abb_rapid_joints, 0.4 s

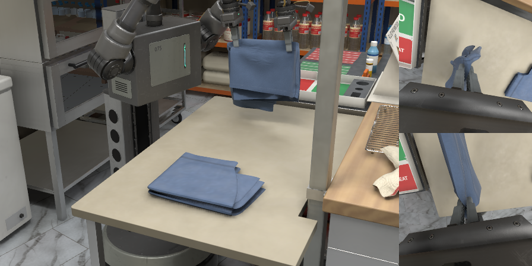R joints 153 -16 -96 89 -59 50 7, 339 150 1135, 16 7 -98, 37 -93 0, 7. L joints 148 19 -127 94 -74 44 -3, 524 226 1134, 13 5 -99, 37 -93 0, 7. Torso joints 617. Base. Camera 1595 -1389 1628, -63 67 -40, 73 68 -1
T_ROB_R: MoveAbsJ [152.8,-16.1,-96.5,88.5,-59.3,49.5,6.6], vmax, fine, tool0;
T_ROB_R: g_MoveTo 7.4;
T_ROB_L: MoveAbsJ [147.7,19.1,-127.0,94.5,-73.9,43.6,-3.3], vmax, fine, tool0;
T_ROB_L: g_MoveTo 6.9;
Set_torso [617.2];
Set_base [0.0,0.0,0.0];

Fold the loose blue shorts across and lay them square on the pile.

T_ROB_R: MoveAbsJ [152.8,-16.1,-96.4,88.6,-59.3,49.7,6.6], vmax, fine, tool0;
T_ROB_R: g_MoveTo 4.5;
T_ROB_L: MoveAbsJ [147.7,19.0,-127.0,94.5,-73.9,43.6,-3.2], vmax, fine, tool0;
T_ROB_L: g_MoveTo 4.6;
Set_base [0.0,0.0,-1.9];
